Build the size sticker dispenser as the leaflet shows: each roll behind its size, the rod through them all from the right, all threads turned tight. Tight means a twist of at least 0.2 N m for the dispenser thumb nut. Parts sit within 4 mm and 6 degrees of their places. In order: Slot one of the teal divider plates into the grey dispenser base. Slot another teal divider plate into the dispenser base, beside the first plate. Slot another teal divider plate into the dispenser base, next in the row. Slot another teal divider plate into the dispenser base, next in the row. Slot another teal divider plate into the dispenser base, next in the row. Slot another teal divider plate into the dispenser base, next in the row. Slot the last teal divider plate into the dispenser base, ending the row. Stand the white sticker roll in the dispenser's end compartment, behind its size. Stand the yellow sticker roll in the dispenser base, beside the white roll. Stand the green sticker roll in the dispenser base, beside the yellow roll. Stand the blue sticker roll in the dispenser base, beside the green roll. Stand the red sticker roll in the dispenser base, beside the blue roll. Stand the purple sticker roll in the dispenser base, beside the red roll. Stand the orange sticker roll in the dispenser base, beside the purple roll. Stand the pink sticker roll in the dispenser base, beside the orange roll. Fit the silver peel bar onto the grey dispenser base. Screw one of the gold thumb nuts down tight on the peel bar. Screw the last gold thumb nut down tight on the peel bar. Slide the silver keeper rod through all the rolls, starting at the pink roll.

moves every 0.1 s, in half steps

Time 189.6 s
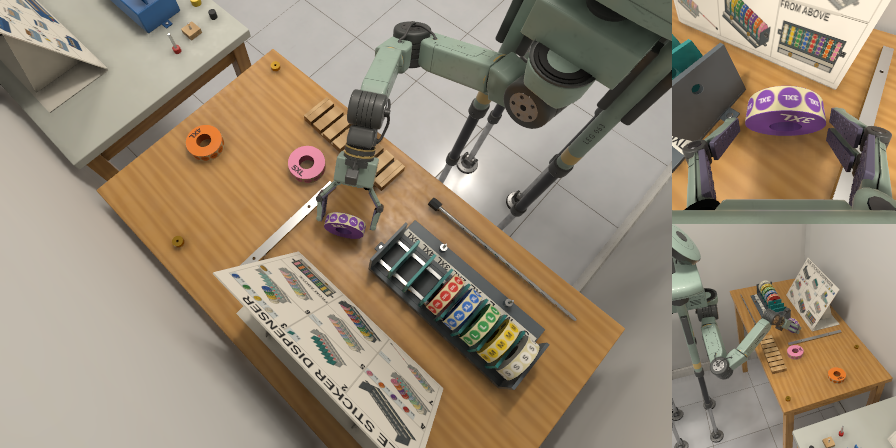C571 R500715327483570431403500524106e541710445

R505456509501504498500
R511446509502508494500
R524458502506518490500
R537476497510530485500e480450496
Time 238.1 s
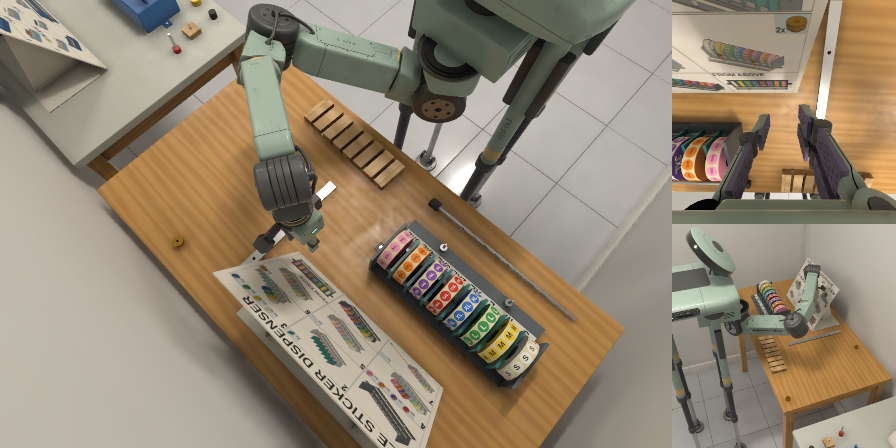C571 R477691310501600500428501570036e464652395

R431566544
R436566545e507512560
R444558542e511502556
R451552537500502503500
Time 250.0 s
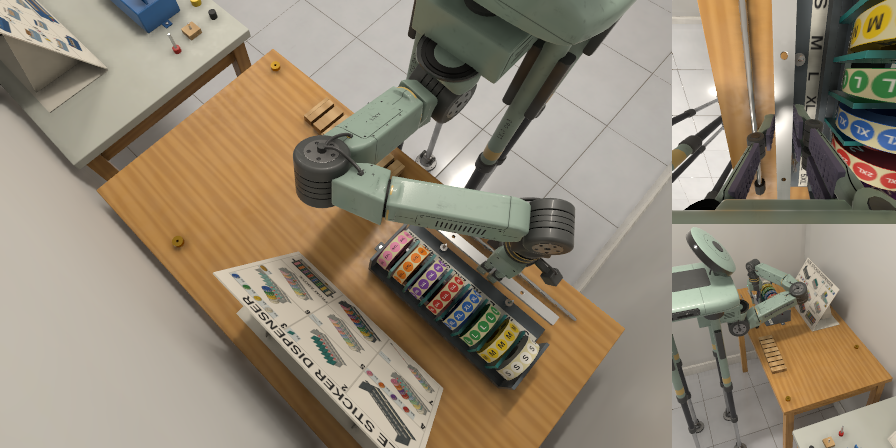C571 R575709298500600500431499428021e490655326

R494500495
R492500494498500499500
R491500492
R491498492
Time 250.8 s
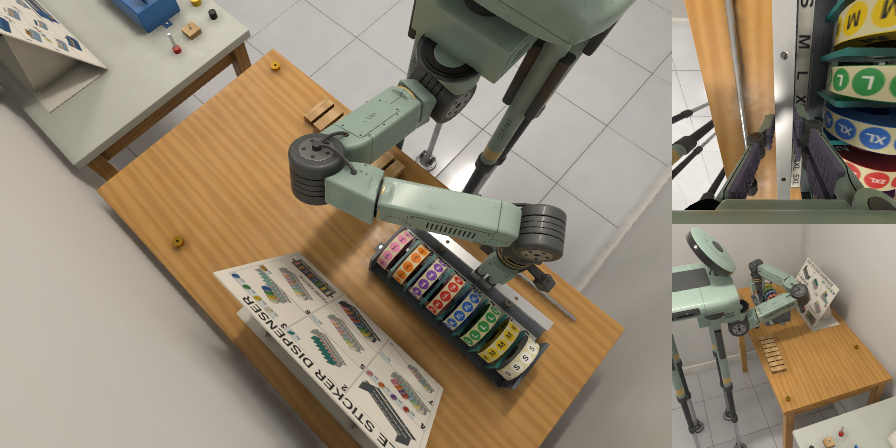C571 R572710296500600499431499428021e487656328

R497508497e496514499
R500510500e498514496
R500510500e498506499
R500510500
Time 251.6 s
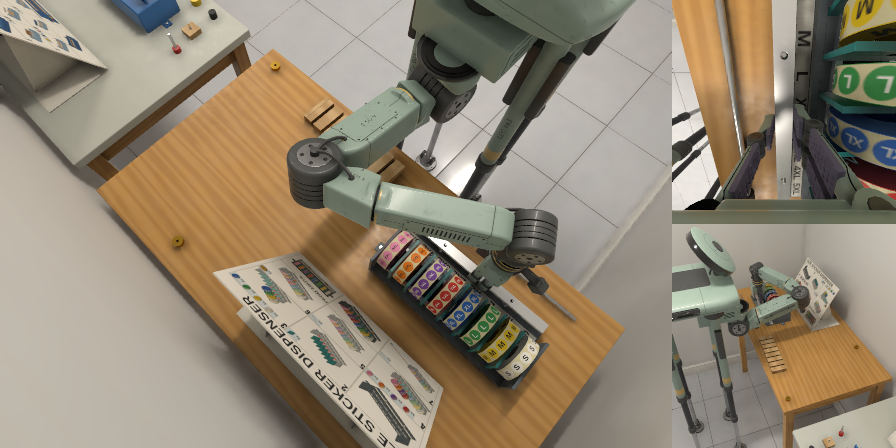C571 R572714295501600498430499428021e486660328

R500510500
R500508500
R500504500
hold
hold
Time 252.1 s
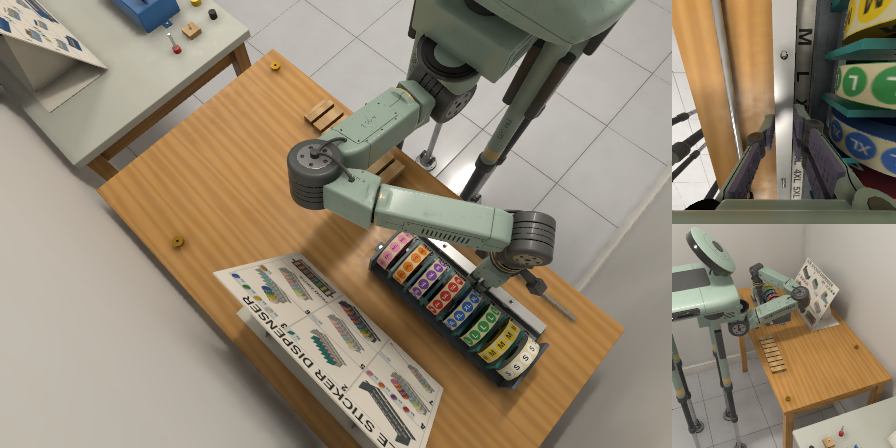C571 R572716295501600498430499428021e486660327

R500500500500500500512
hold
hold
hold
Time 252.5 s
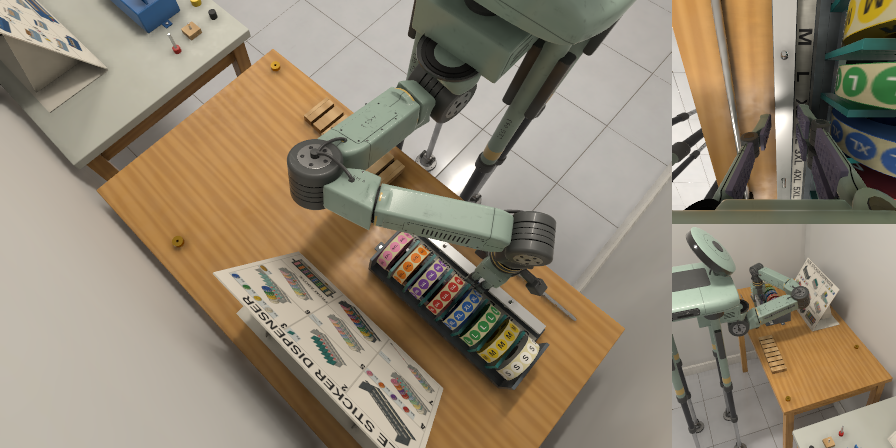C571 R572716295501600498430499428034e486660327

hold
hold
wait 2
R500486500
R499466502
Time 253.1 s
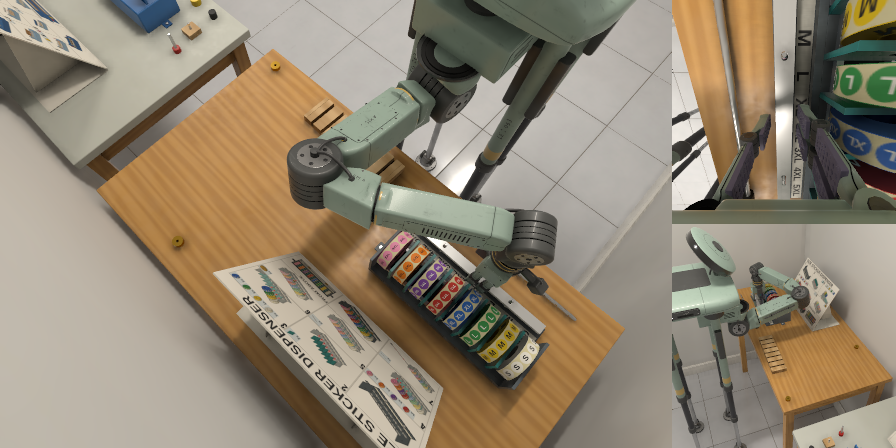C571 R572714295501600498430499428034e486660328

R489440501
R477418502
R464406506
R452404507503500500508
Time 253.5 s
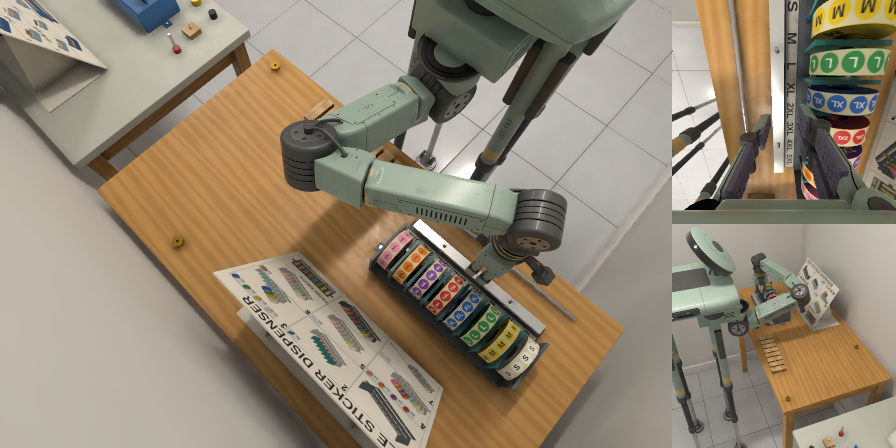C571 R566696296501600498430499428034e485653333

R438412508
R424422509
R412444512
R399464514e457492579
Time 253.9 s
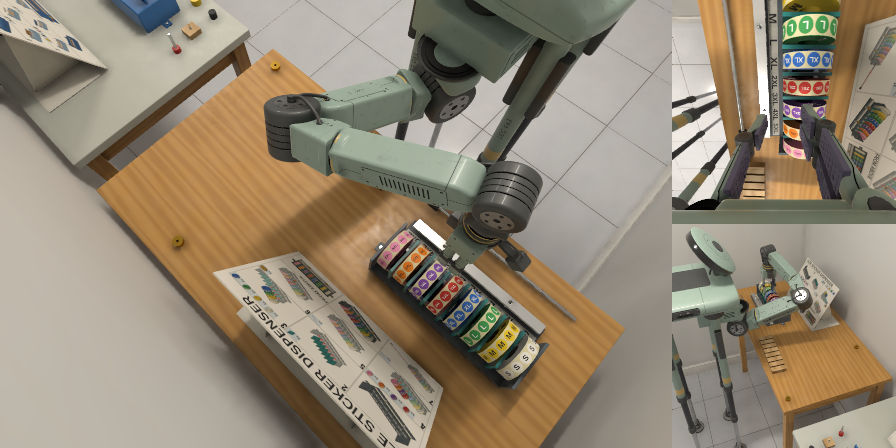C571 R548681298502600499430500428042e478650344

R393484515e457494589
R392494514e463492594
R391500515e468496594
R391502515e477492593
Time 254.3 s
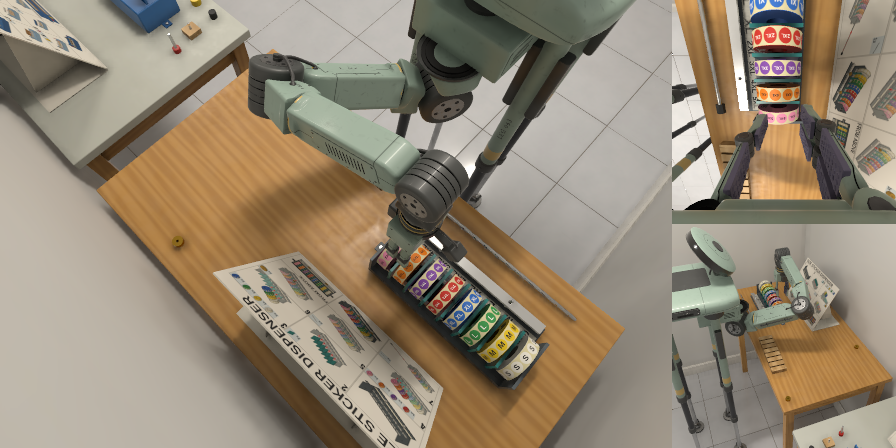C571 R524679302502600499430500428042e469649364

R388502515e480502583
R392500516500498503500e488500573
R391500515e494496573
R391500515e494504560
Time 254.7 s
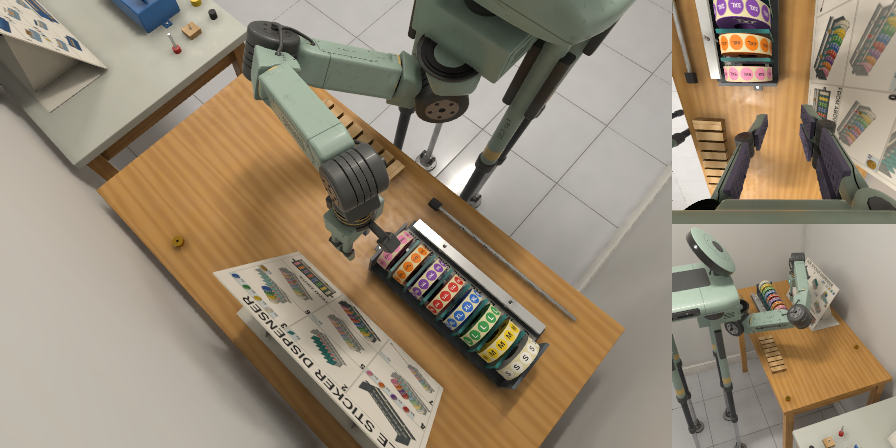C571 R503679304501600499431500428042e466648382

R391500515e497500553
R391500515e503490549
R393500515e502498538
R389500514
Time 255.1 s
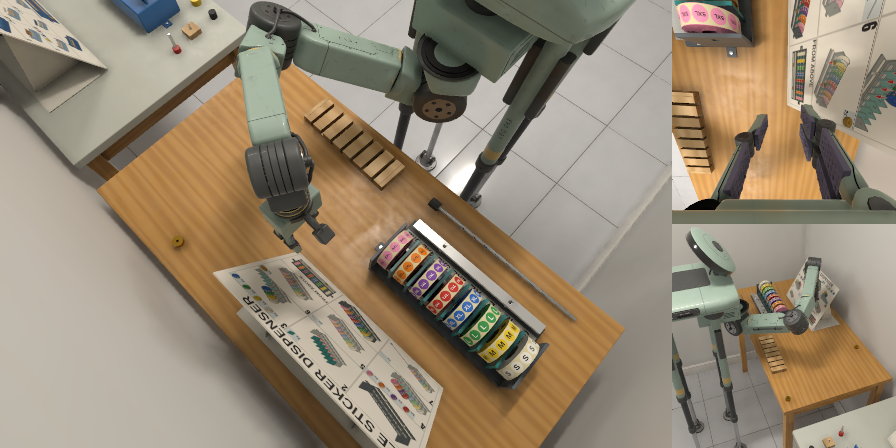C571 R479679308501600499431500428042e465649393

R392502514e502498520
R391500515e507484519
R393500515e504492508
R395502513e498504496
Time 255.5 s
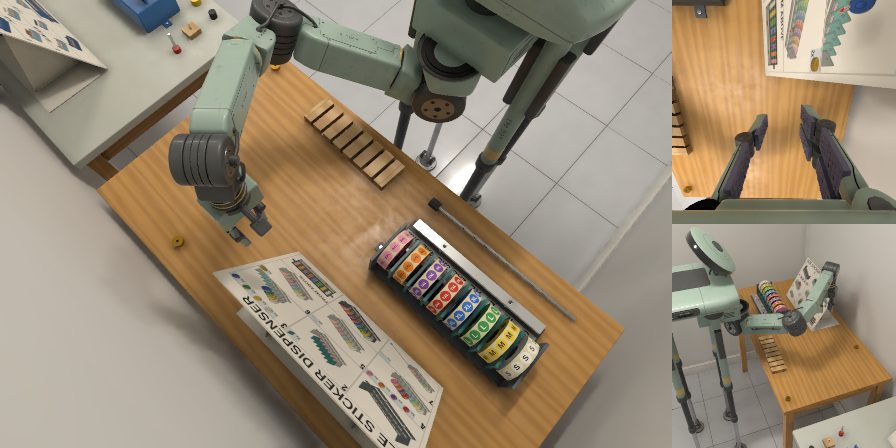C571 R455679311501600500431500428042e466648396

R392502514
R389500514
R392506514
R396516512
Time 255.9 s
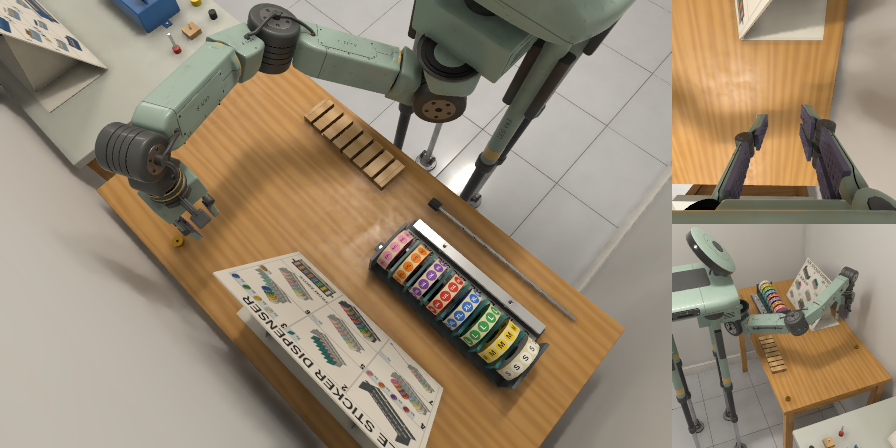C571 R428680315501600500431501428042e465650392

R399534512
R407556511
R428576508
R441592505
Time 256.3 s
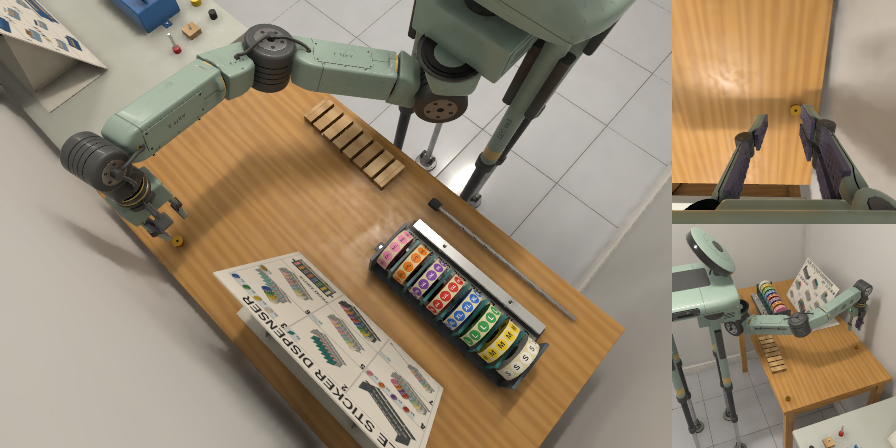C571 R409694318501600500431501428042e463656387

R455592501500500503500
R462588502
R476568501
R490544499
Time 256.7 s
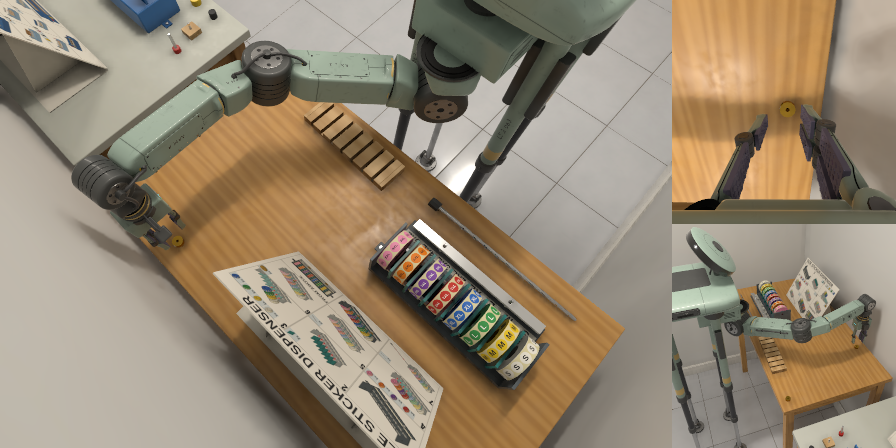C571 R402711319501600500431501428042e461665385

R498518499
hold
R501500498
hold
R500502497
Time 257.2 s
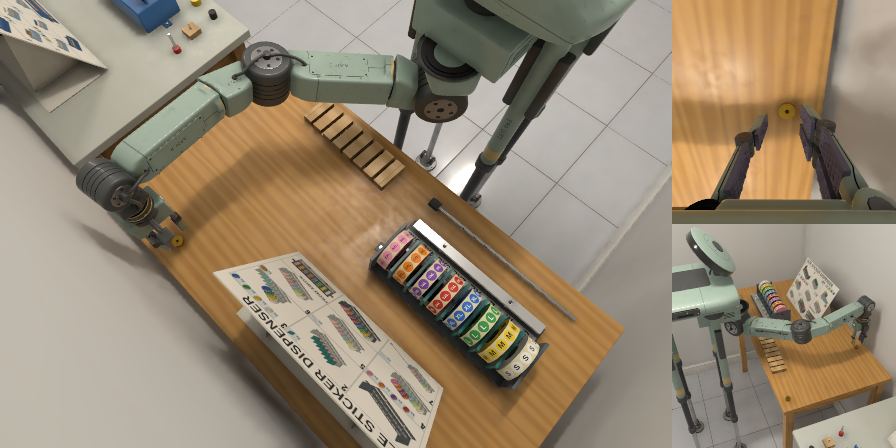C571 R402712319500600500431500428042e461666386

R500508497
R500518497
R497534497
R497544497
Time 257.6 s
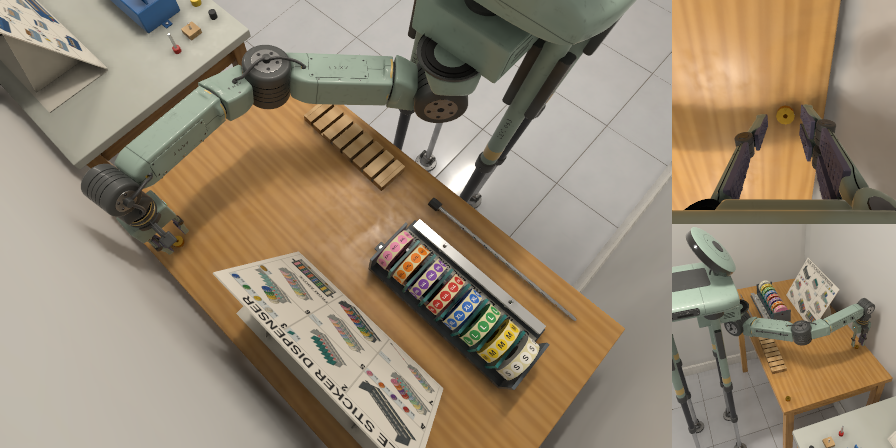C571 R402716318500600500431500428042e460668386

R500538497
R500524500
hold
R500502500
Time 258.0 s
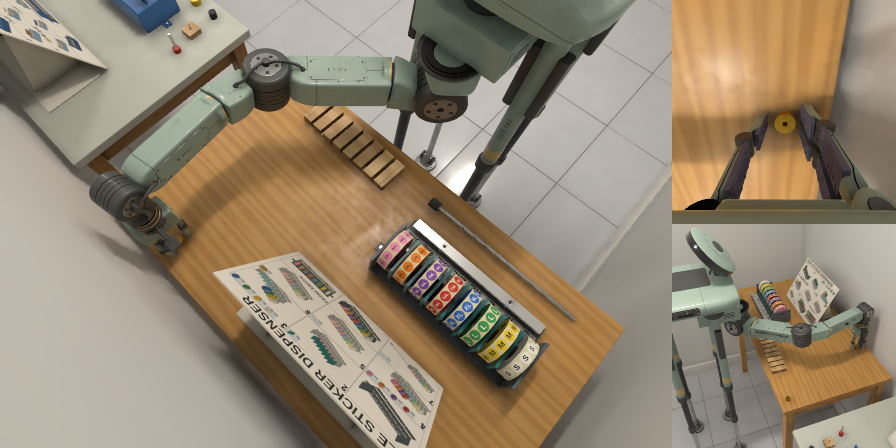C571 R402722318500600500431500428042e460671387

R501500498500500500460
R500500500500500500460
R500500500500500500460
hold
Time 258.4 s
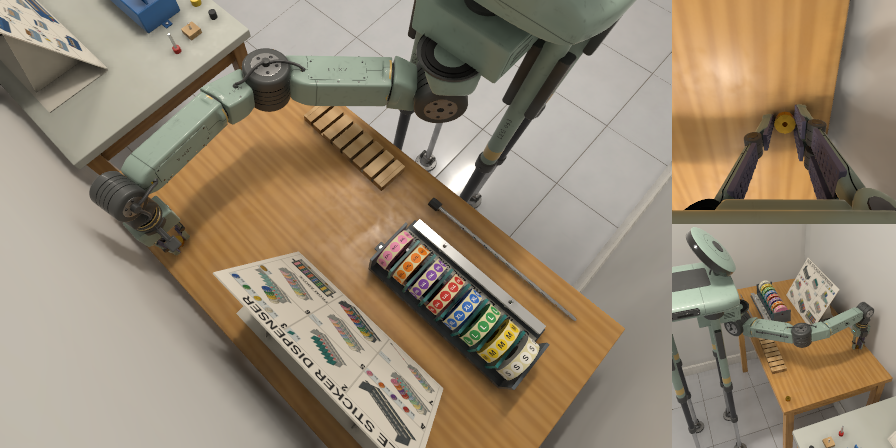C571 R402722318500600500431500428024e460671386

hold
hold
hold
hold
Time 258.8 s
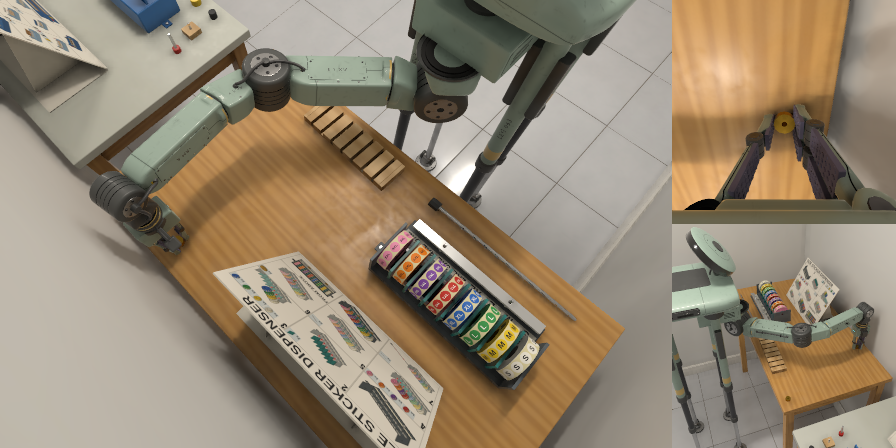C571 R402722318500600500431500428023e460671386

hold
hold
R500484500
R501466498500498500500
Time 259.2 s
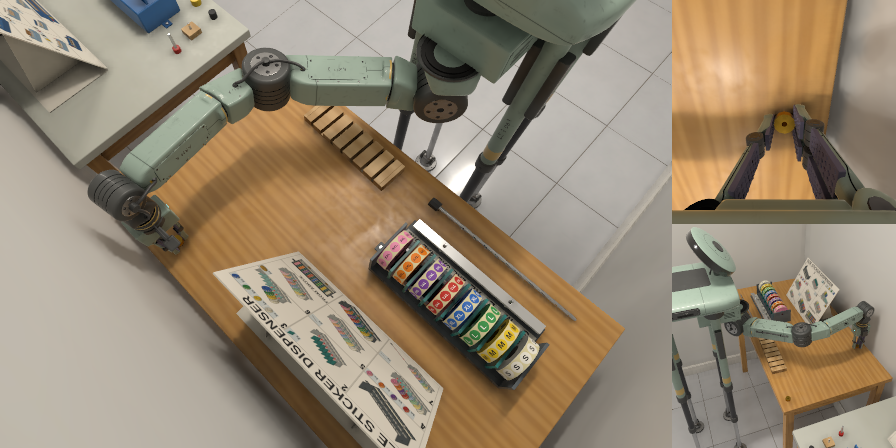C571 R402720318500600500431500428023e460671386

R510446498500490500500
R519428495500482500500
R531410494500474500500
R539402491501468498500
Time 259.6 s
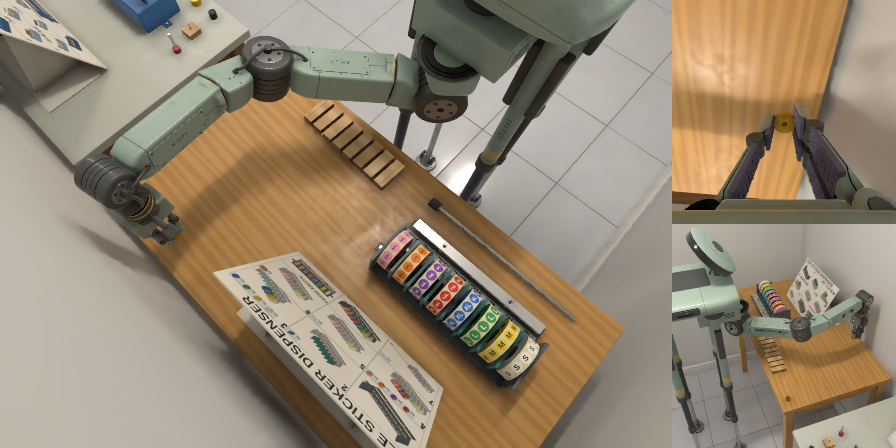C571 R406705317500600500441500420023e461663386

R545400490501464498500
R549406489500462500500
R564416486500460500500
R579436483501460498500
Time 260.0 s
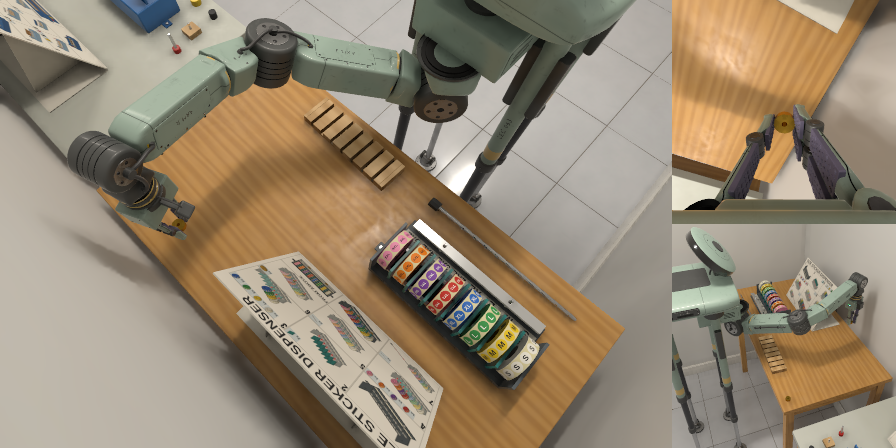C571 R417685314499600500466500406023e464653387

R595460478501460498500
R603484477501462498500
R609496476501462498500e504488517
R607498475500464497500e508480512
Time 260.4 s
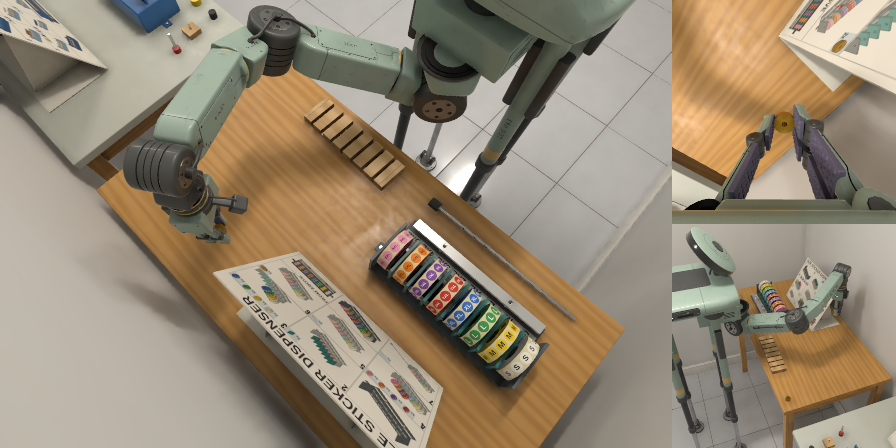C571 R443679309499600501499501400023e465649390

R607500475500464497500e506484505
R609502476500464497500
R607502475500466497500
R607502475500466497500
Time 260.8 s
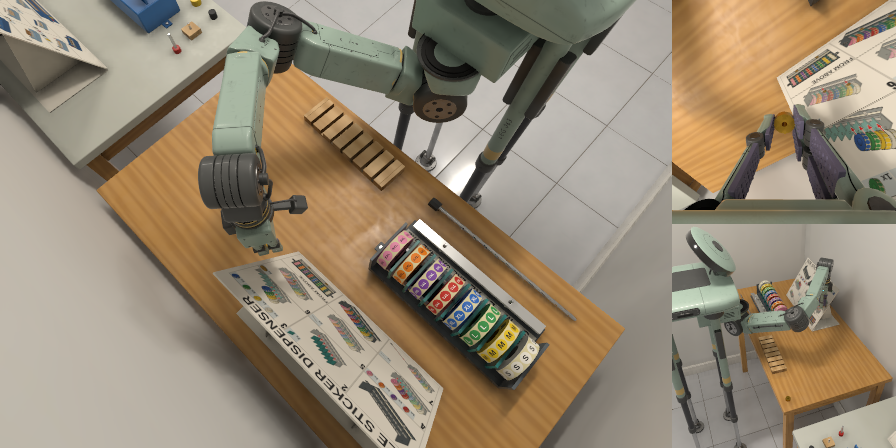C571 R466679304499600500526501403023e466647390

R607500475500464497500
R607500475500464497500
R607500475500464497500
R610502475500464497500
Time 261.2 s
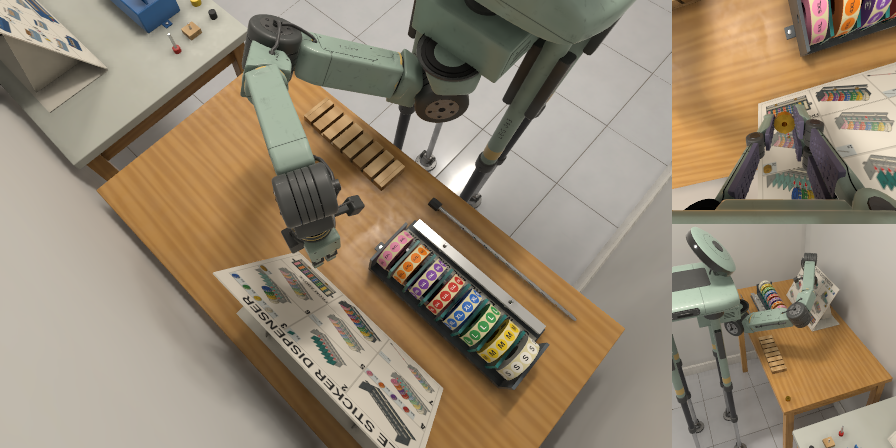C571 R490679298500600500552501414023e467646382

R607500475500464500500
R607500475500464500500e514490443
R607500475500466497500e518488442
R610500475500464497500e518496432
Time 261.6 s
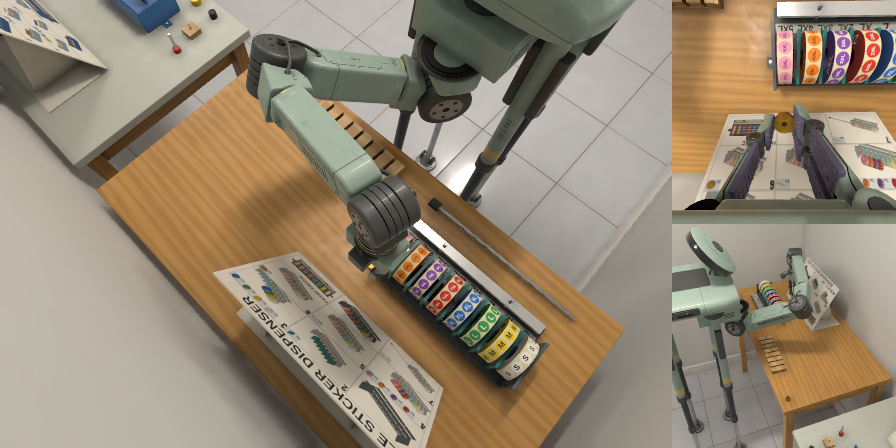C571 R514679293500600501573501432023e470644370

R604500475498464499500e519508422
R607500475498464499500
R607500475501464498500
R606500477501466498500
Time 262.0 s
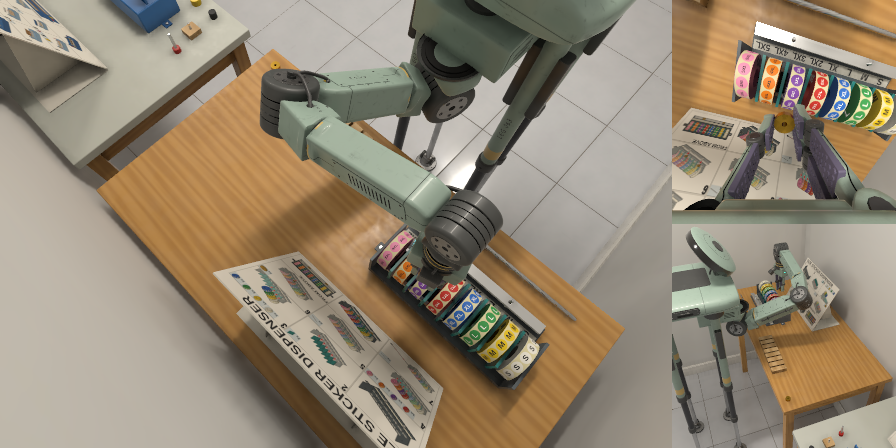C571 R538679288500600501589501454023e476644352

R606500477498466499500
R606500477498464499500
R607504478498462499500
R606514477498462499500
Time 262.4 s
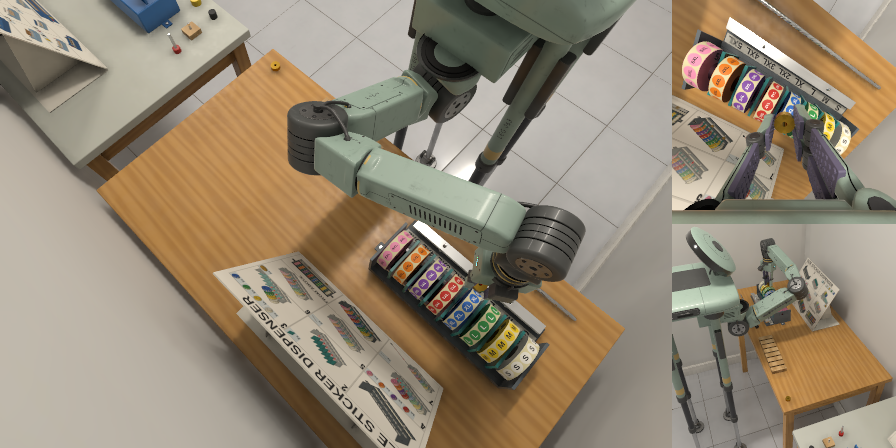C571 R562680283500600500598500481023e488643335

R597534477498462499500
R586554481500460497500
R571574484500462497500
R561588486498464499500
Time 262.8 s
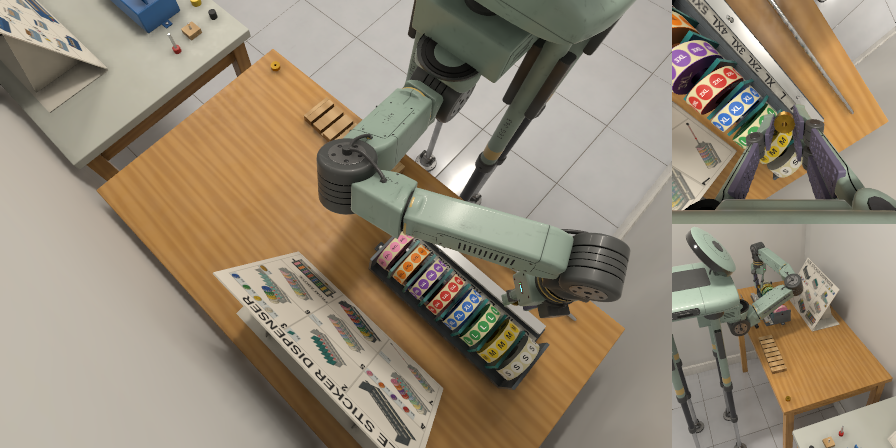C571 R578691279500600501600500507023e500648321

R546582489498468499500
R538574492498472499500
R525556495498482499500e510524485
R510536498500492500500
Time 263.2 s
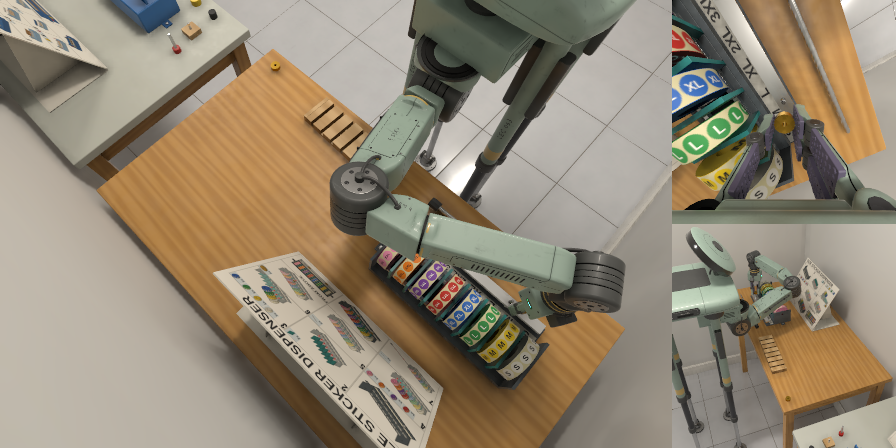C571 R587708277500600500596500527023e505656314

R503516500
hold
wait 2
R499500502
R497502503
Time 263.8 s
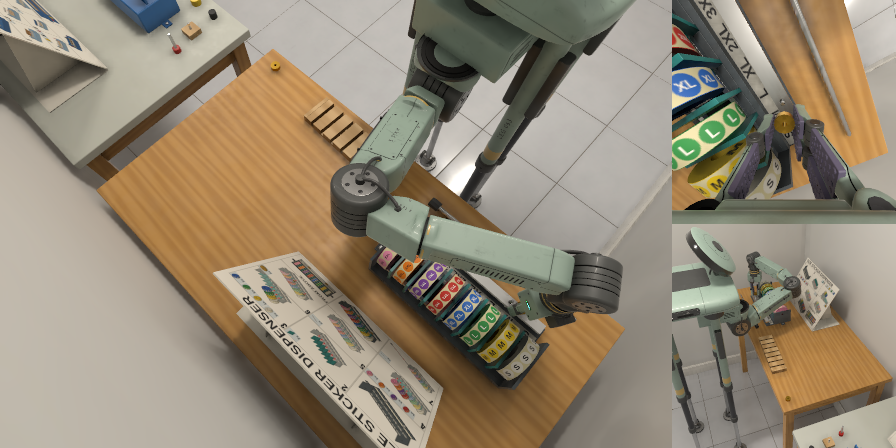C571 R587709278500600501596500528023e505657314

R496502505
R496502507
R497502510
R497502510
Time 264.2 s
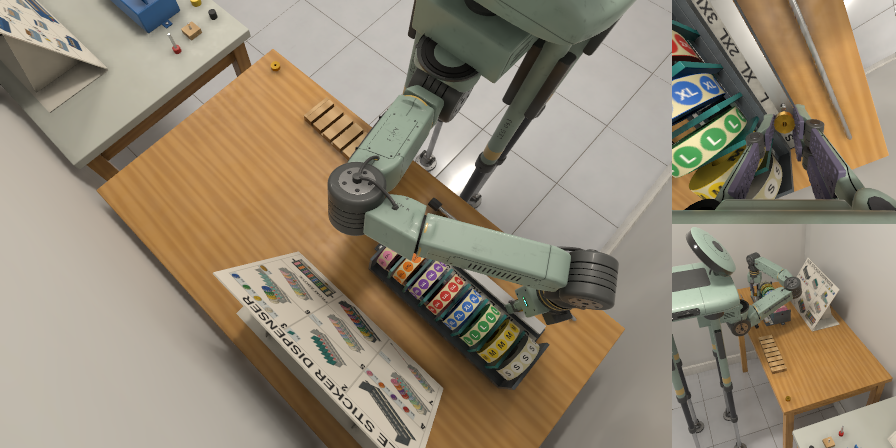C571 R586710279500600500596500528023e504657315

R496502507
R496502507
R495502509
R495502509
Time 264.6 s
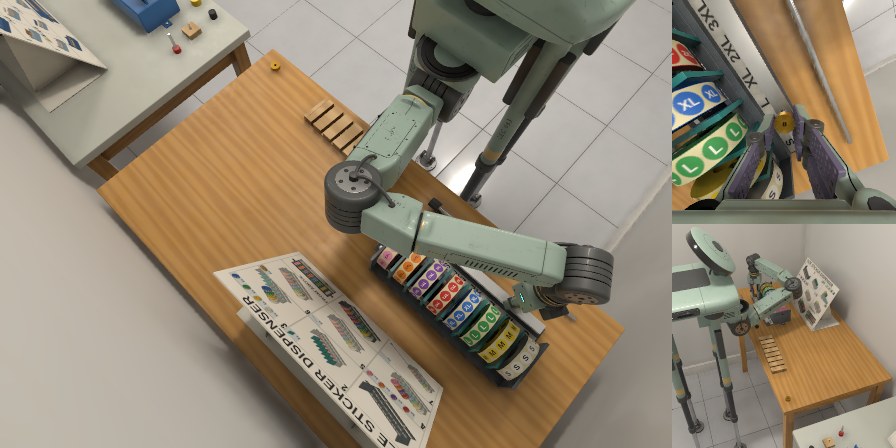C571 R586710281500600500596500528023e502657315

R498506506
R500508503
R500510500
R500510500
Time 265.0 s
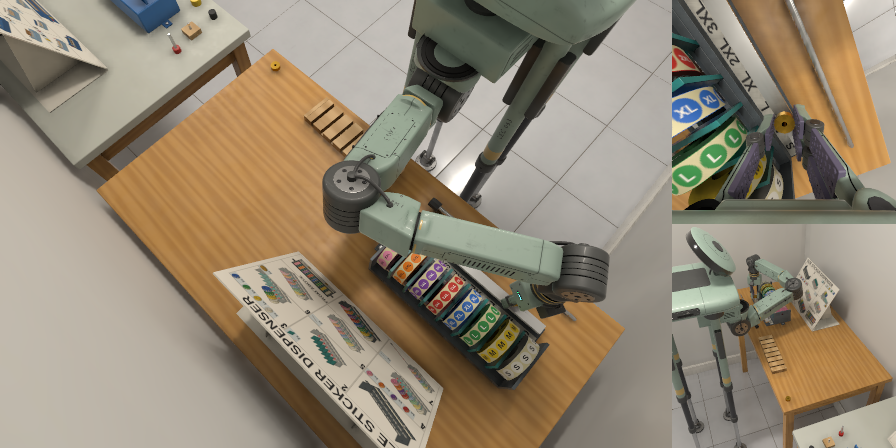C571 R585712282500600501596500528023e502658316

R500510500
R500508500
R500506500
hold
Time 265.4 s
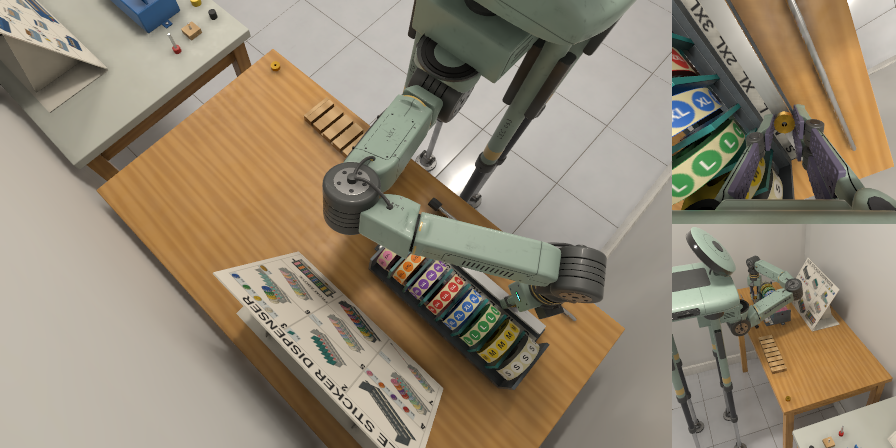C571 R585714282500600500596500528023e502659315

hold
R500502500500520500500
R500502500500546500500
R500502500500572500500
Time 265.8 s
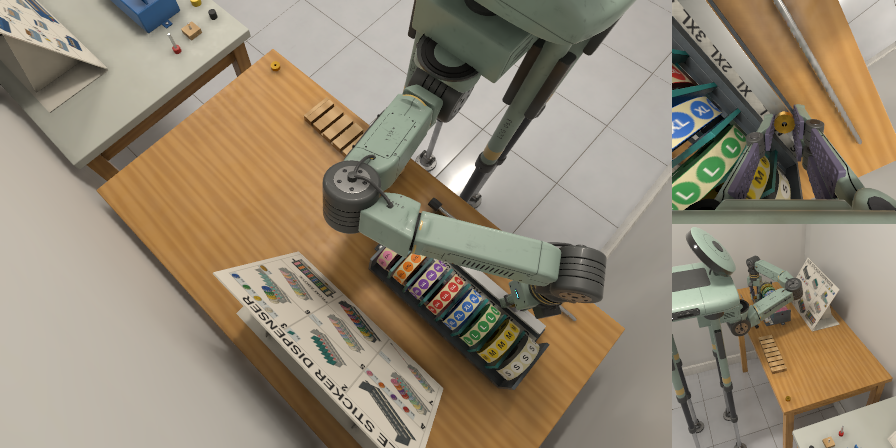C571 R585714282500600500599500517023e502658316

R498502499500590500500
R498502499500600500500
R500502500499602502500
R500502500500600503500e503496500
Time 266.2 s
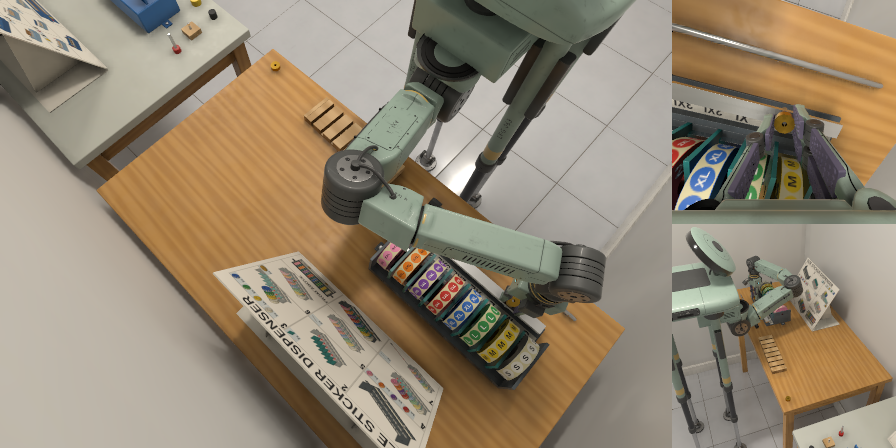C571 R585714282500600500587500451023e502652318

R498502499502602501500
R498502499502602501500e501502498
R500502497500600503500e501508496
R500502497502600501500
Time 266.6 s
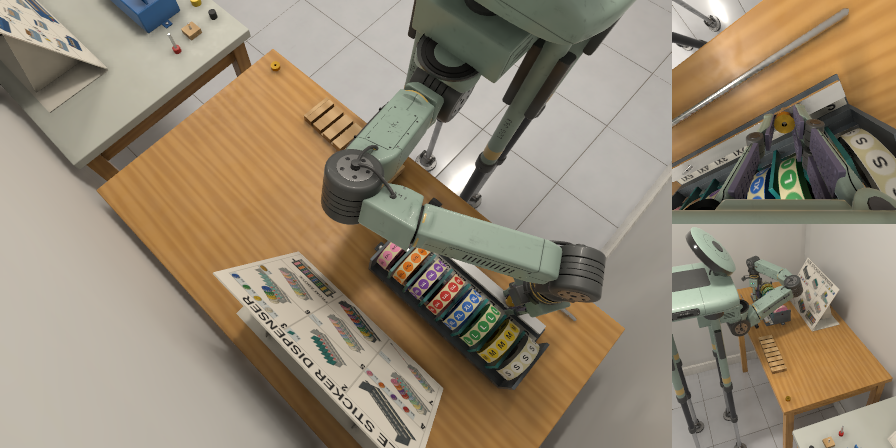C571 R585714282500600500519500402023e502653317

R500502497502600501500e500506497
R500502497500600503500e501508496
R500502497500602500500e502496501
R500502497500600500500e498506499
